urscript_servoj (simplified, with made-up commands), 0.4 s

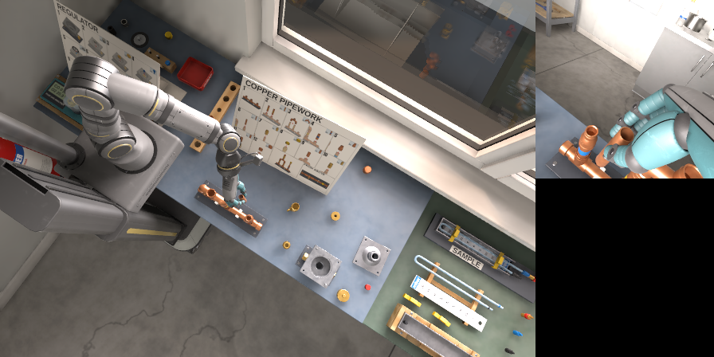R joints 27 11 -38 125 132 -50 -31, 114 -383 216, 6 -38 -92, -99 -14 -1, 9, tips 13 28 105, 18 49 105, 3 50 105. Torso joints 573. Base. Camera 38 -504 1176, 17 9 -98, 53 -85 2
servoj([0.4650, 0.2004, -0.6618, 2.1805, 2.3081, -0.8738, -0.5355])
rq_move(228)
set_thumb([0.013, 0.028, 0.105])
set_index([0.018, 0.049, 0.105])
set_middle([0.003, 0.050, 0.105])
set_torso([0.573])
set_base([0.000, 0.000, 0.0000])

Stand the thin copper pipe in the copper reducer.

servoj([0.6209, 0.3778, -0.6758, 2.0232, 2.4289, -0.8024, -0.6330])
rq_move(255)
set_thumb([0.013, 0.034, 0.103])
set_index([0.018, 0.047, 0.104])
set_middle([0.004, 0.047, 0.104])
set_base([0.000, 0.000, -0.0001])
